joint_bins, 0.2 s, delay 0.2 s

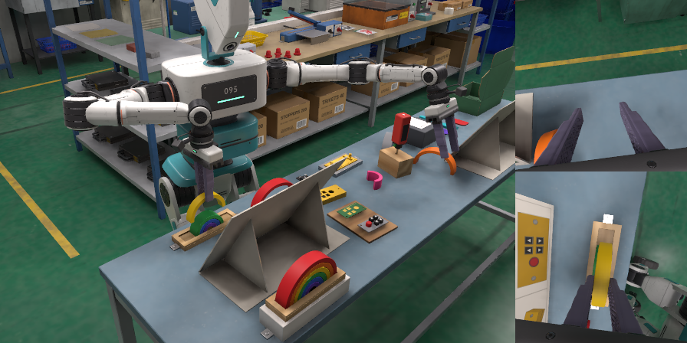R joints 114 54 -105 124 -76 86 -32, 364 -211 133, 0 0 -100, -99 -17 0, 24. L joints 87 65 -72 61 79 -79 6, 590 581 158, 40 7 -92, 20 -98 1, 62. Torso joints 307. Base. Camera 1403 -676 865, -74 46 -50, 53 85 0

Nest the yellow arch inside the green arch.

120 129 124 130 116 120 131 33 128 128 128 128 128 128 128 123 128 128 128 128
